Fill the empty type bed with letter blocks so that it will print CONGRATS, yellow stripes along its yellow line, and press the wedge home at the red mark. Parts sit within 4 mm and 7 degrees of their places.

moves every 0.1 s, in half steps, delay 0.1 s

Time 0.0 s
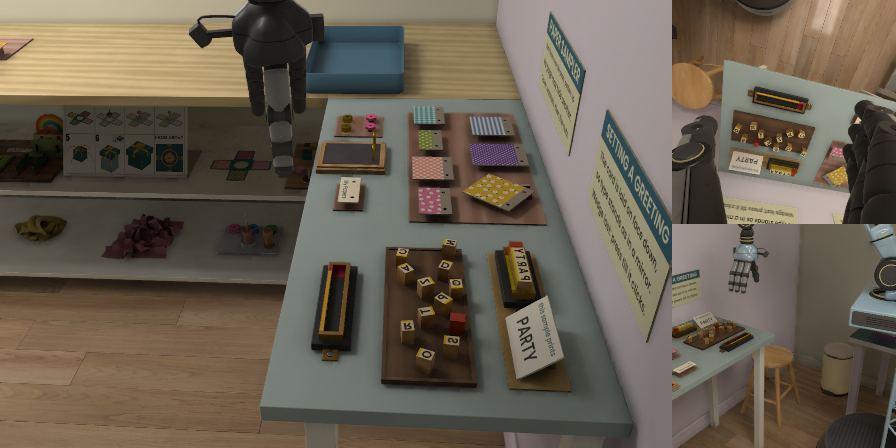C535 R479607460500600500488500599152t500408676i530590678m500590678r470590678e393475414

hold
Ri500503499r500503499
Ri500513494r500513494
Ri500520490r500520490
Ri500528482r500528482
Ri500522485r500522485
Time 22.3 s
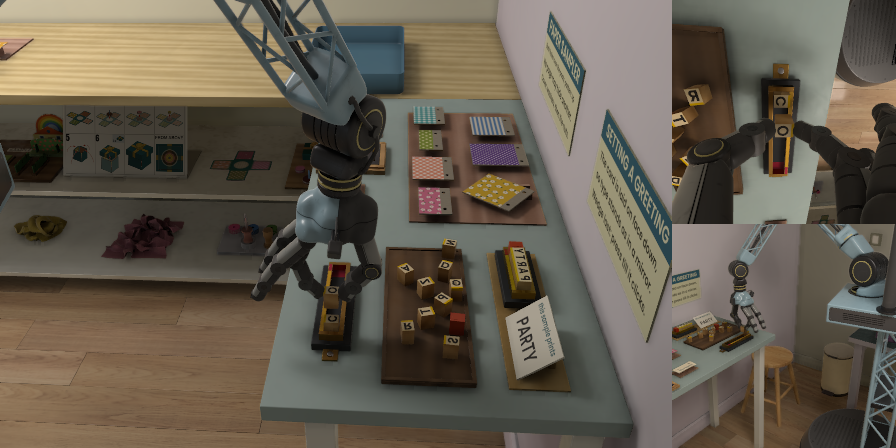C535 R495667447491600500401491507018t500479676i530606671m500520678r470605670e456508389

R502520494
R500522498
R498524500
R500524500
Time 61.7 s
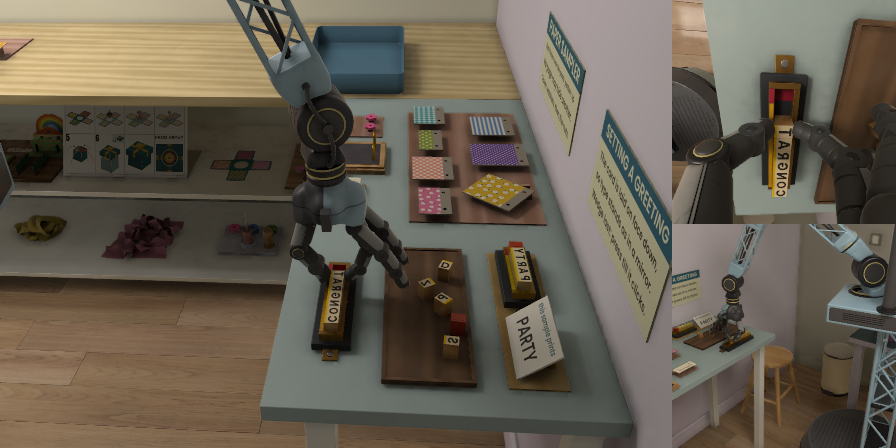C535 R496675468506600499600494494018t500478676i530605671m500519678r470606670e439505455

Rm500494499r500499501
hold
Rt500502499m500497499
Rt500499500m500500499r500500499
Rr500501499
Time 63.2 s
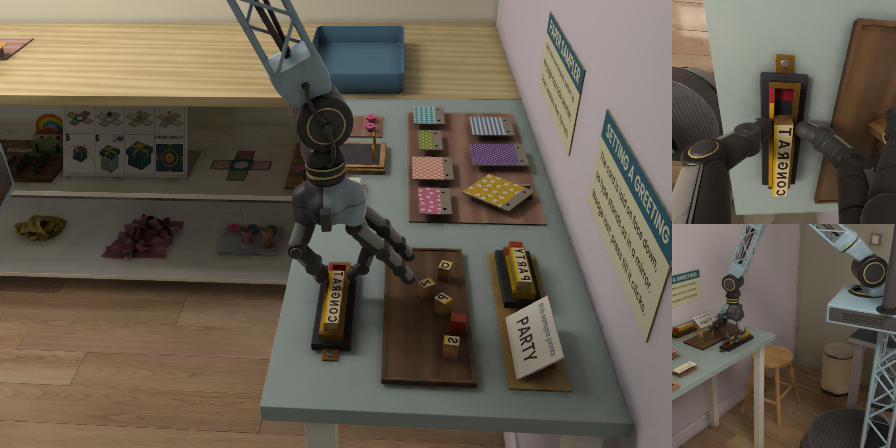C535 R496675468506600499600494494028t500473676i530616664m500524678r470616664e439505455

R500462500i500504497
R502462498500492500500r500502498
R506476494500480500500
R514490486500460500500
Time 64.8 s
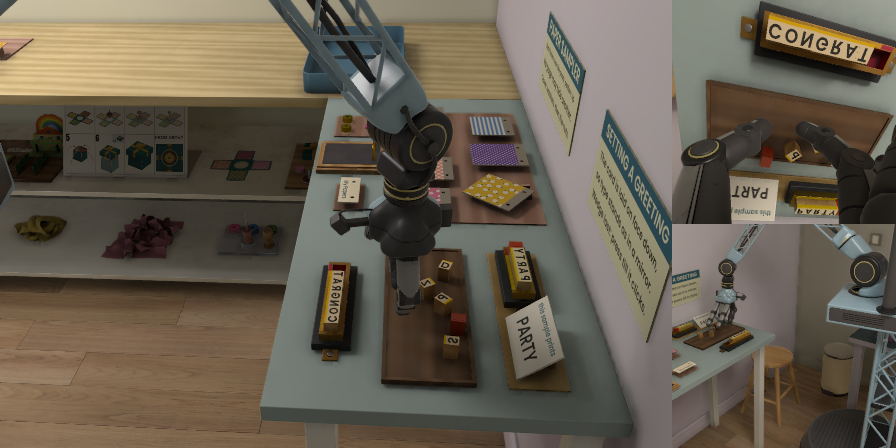C535 R522668445499600507482492598028t500473676i530624657m500524678r470622659e458510402

R549506455500408500500
R547506457500408500500
R545506461500408500500
R539506465500412500500
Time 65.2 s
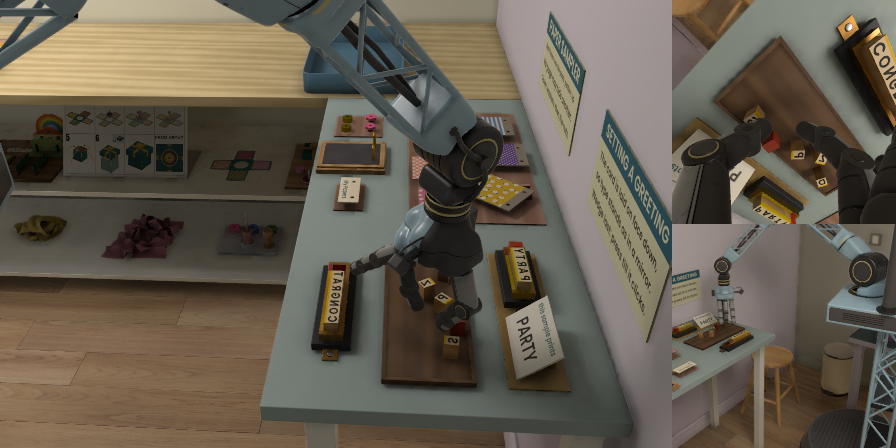C535 R532669436493600505426492567028t500473676i530624657m500524678r470622659e464521387

R533506473502422500500
R523504481500438498500
R512502488500460498500
R504500498500480500500
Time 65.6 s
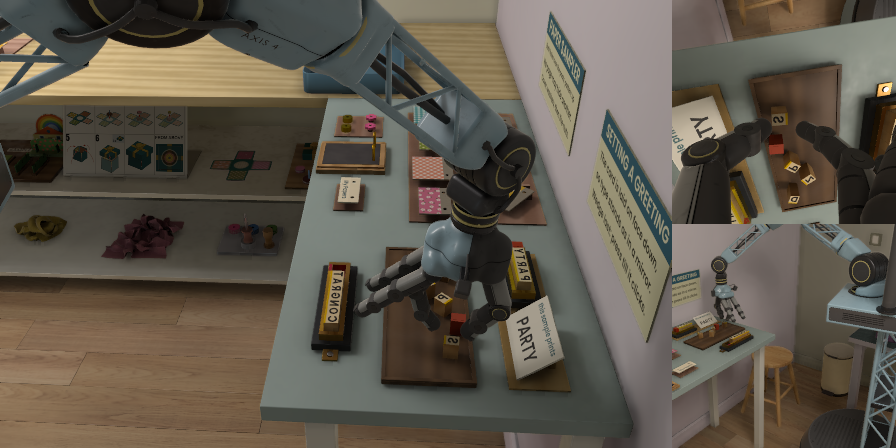C535 R538670430492600502403491522028t500473676i530624657m500524678r470622659e467529379

R500502500500494500500
hold
hold
R500506500
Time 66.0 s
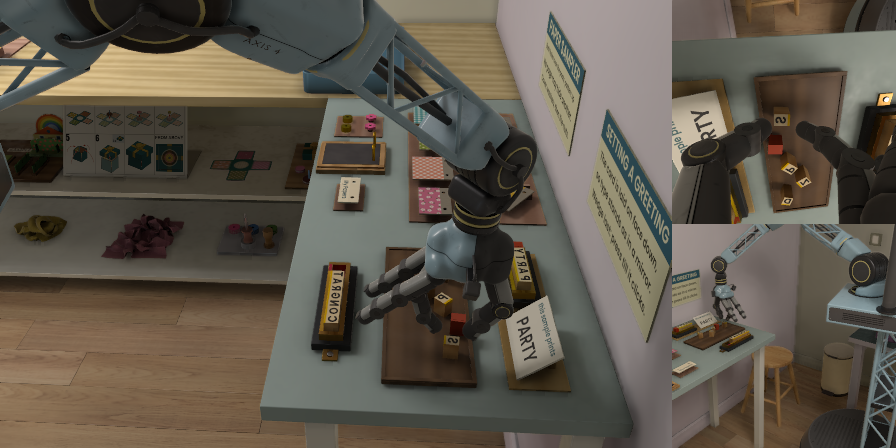C535 R538670430492600502402491517028t500473676i530624657m500524678r470622659e468530379

R500514500
R500524500
R500530502
R500528502
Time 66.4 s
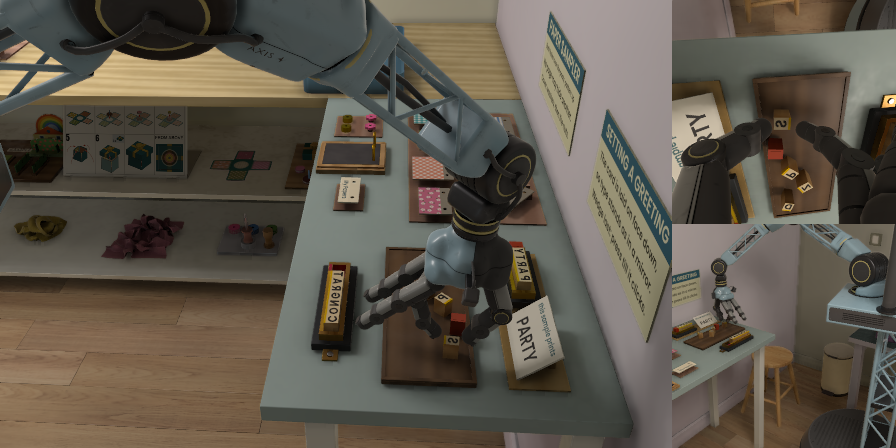C535 R538673430491600502402491517028t500473676i530624657m500524678r470622659e468532379

R500520502t500502500m500498500r500502498
Rt500505500m500495500
Rt500505500m500495500
R500500498t500505500m500495500r500503497
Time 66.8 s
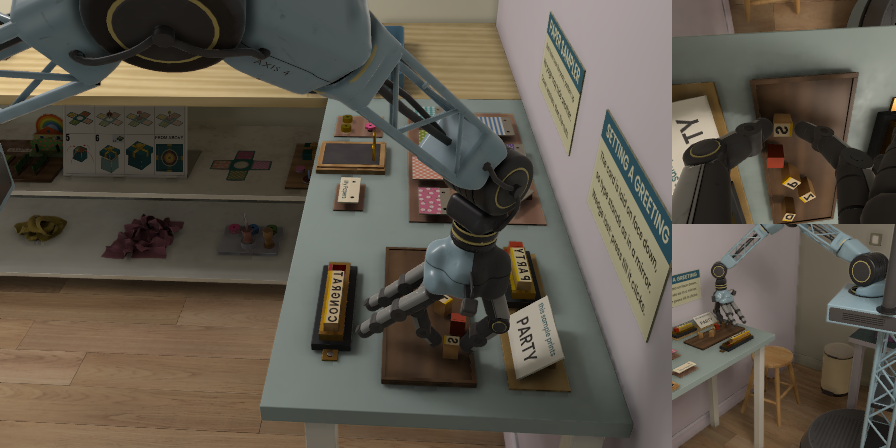C535 R538677430492600502402491517023t500476676i530624657m500522678r470622660e470535379

Rt500505500m500494500
Rt500502499m500496499r500503497
R500498500t500503498i500496504m500493497r500499500
R500490500i500493506r500497502
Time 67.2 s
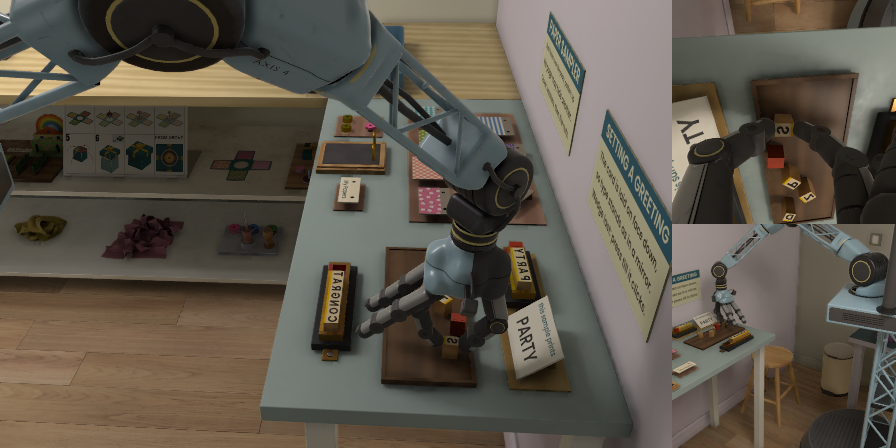C535 R538677430492600502402491517019t500478676i530624657m500520679r470621661e470535379

R500476500t500506498i500493506m500492497r500496503
R498458500i500493505m500493498r500499501
R496448504t500506499i500494504r500501499
R488452514i500495504r500502499
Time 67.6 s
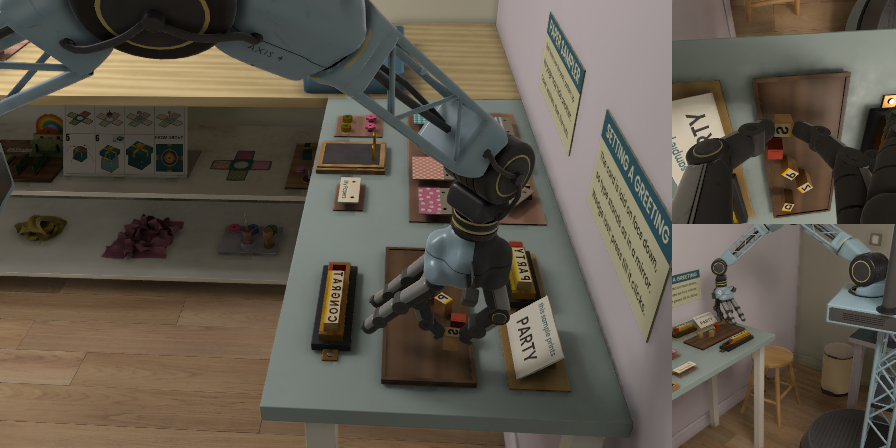C535 R538671430492600502402492517018t500478676i530616665m500519678r470613667e468532379

R475464527500498502500i500493505
R451482553500496502500i500494504r500498501
R426494576500494500500i500499500
R407500596500494500500i500499500r500497502
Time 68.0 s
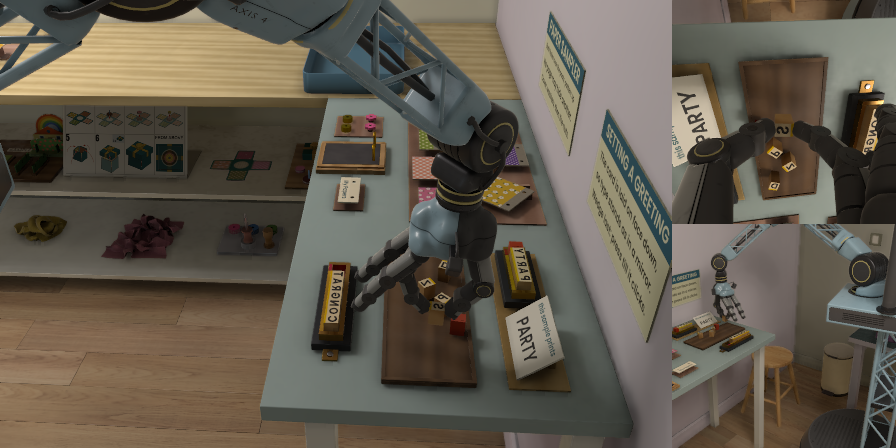C535 R531665438491600502402491515018t500478676i530608670m500519678r470613667e465525381

R401498601500494500500i500498501r500496503
R399500603500494500500
R399504601500494502500
R407506594500494502500i500498501r500500499
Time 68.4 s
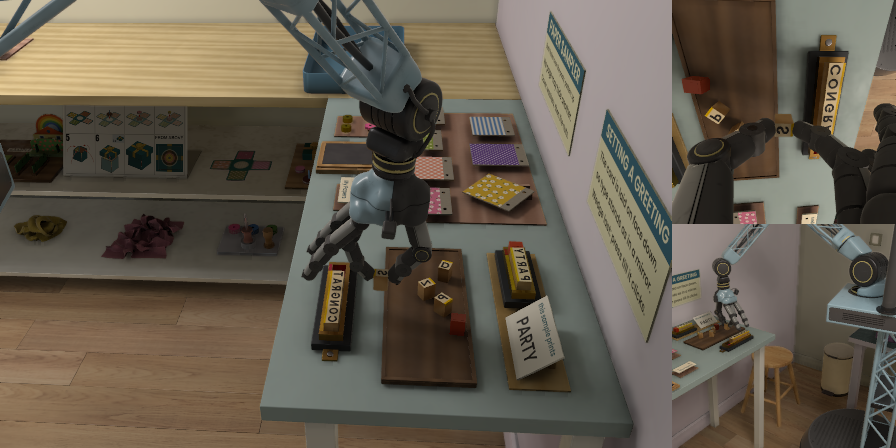C535 R511665458492600501401492511018t500478676i530607670m500519678r470609669e462517393

R422508580500494502500
R449504553500494500500r500500499
R471502529r500497502
R490502510
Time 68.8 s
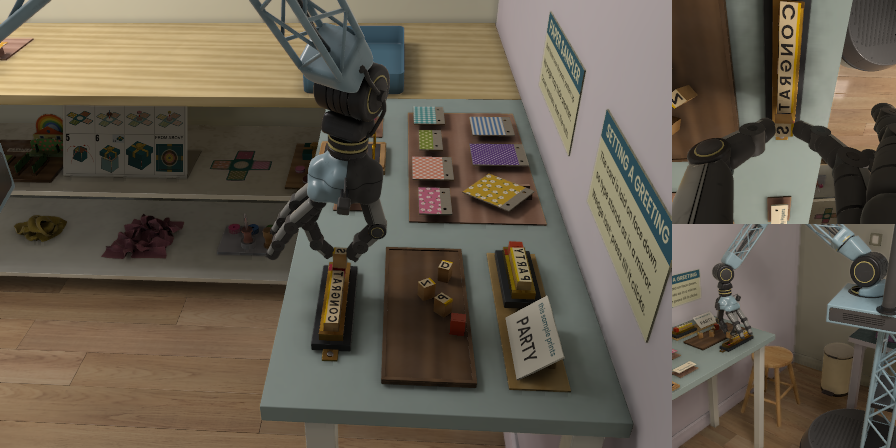C535 R497666472492600500401492507018t500478676i530605671m500519678r470608669e460513405

R498502502502500502500
hold
hold
hold
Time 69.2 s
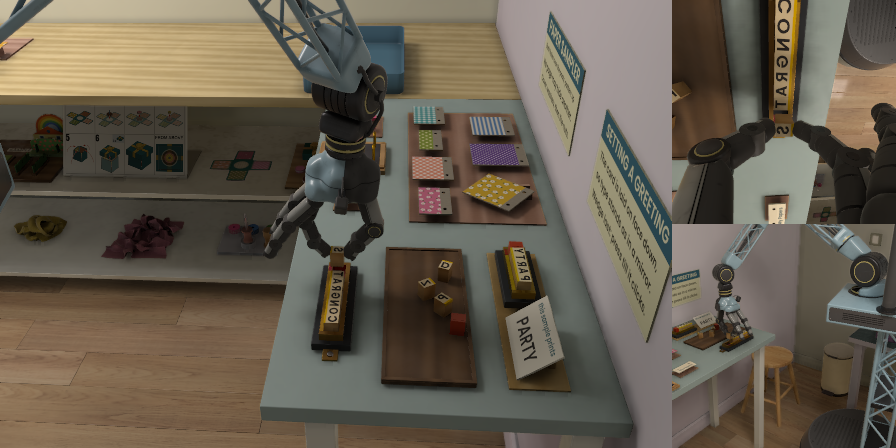C535 R497667473491600501401491507018t500478676i530605671m500519678r470605671e460514405

R500504500
R500508500500498498500
R500514498
R498518500
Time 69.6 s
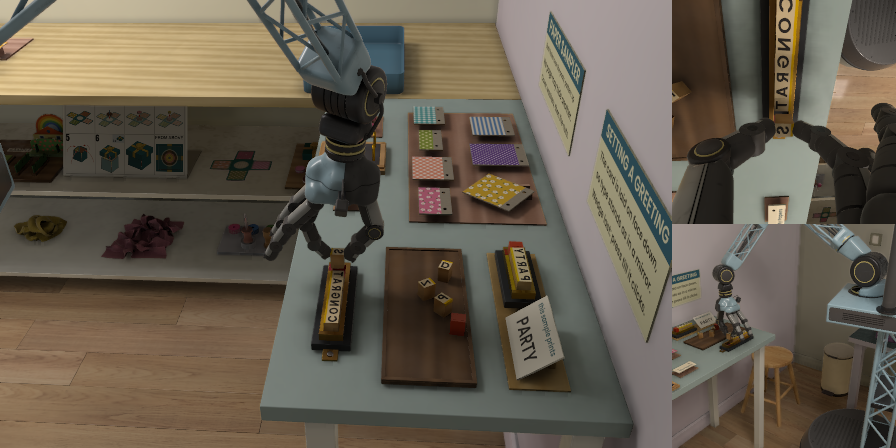C535 R497668473492600501401492506018t500478676i530605671m500519678r470605671e461514405

R500522498
R500524500
R500522500
R500520498
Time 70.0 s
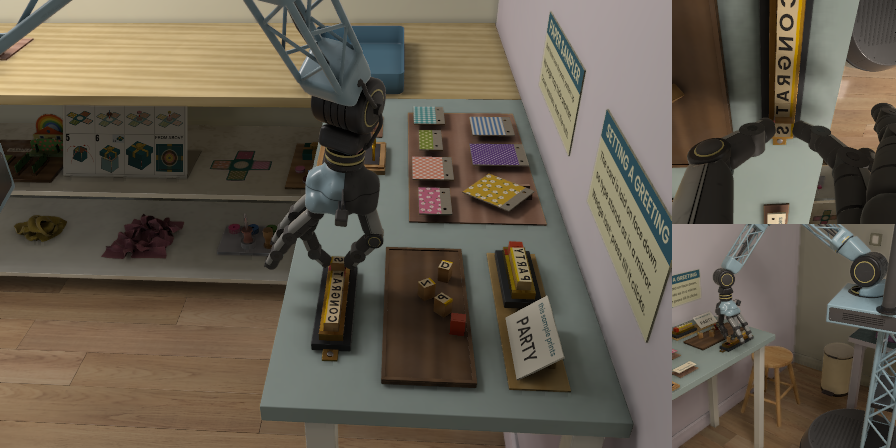C535 R497672473492600501401492506018t500478676i530605671m500519678r470605671e462516406

R500516496
R500512496
hold
hold
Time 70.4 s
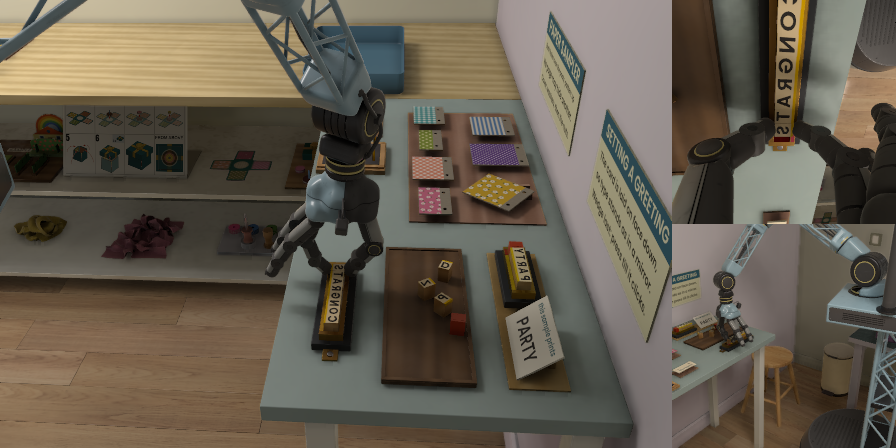C535 R497675472492600501401492506018t500478676i530605671m500519678r470605671e464518407

hold
Rt500503499m500496499
Rt500501500m500499500
Rt500499500m500501500
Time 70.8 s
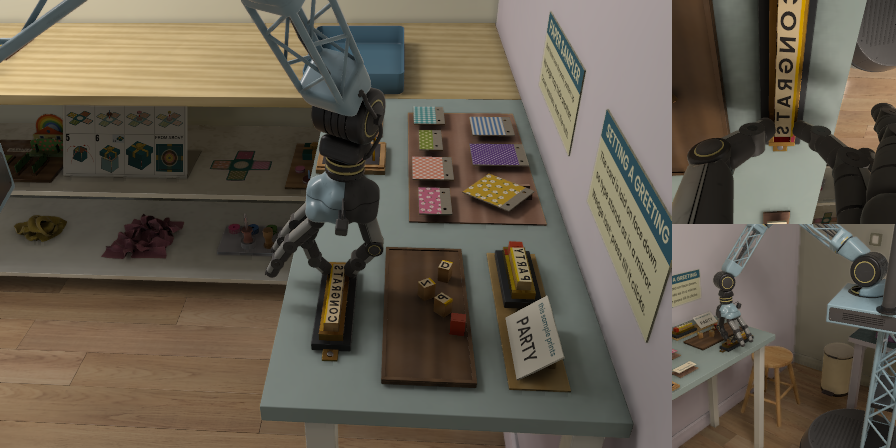C535 R497675472492600501401492506018t500478676i530605671m500520679r470605671e464519407

hold
Rt500498500m500501500
Rm500501500
Rt500495500m500505500
Rm500504500
Rt500497500i500509495r500509494
Ri500514491m500500499r500514491
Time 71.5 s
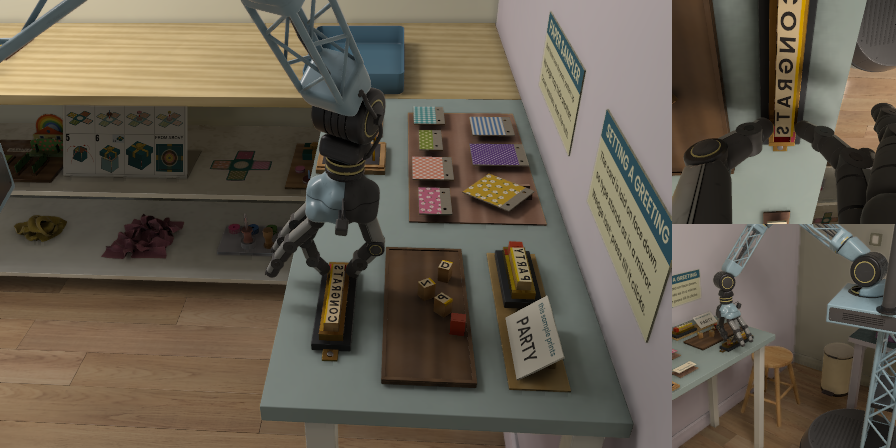C535 R497675472492600501401492506027t500474676i530605671m500524679r470605671e464519407

R500494500i500514490r500515489
R500484500r500511491
R500472500i500505496r500507494
R500462498i500505496
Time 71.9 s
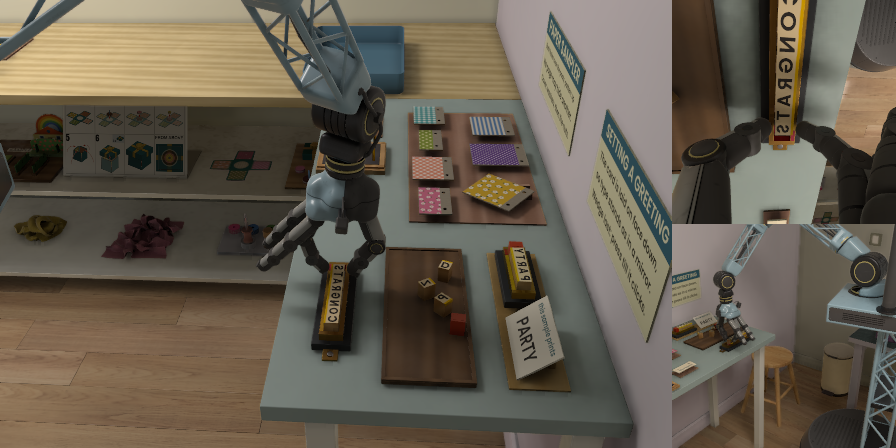C535 R497674472492600501401492506028t500473676i530619662m500524678r470620661e463518407

R514464488498502500500i500505496
R541476473498506500500i500503497
R573490454500510500500
R602500435502512502500
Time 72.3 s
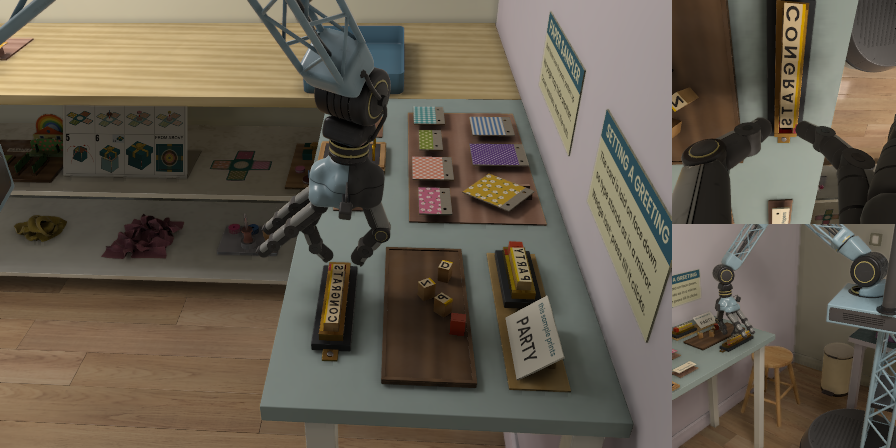C535 R500668470493600500401493508028t500473676i530623658m500524678r470624657e461514404

R618502421502512502500
R624506417500512500500
R622508421500514498500
R614510427500514498500
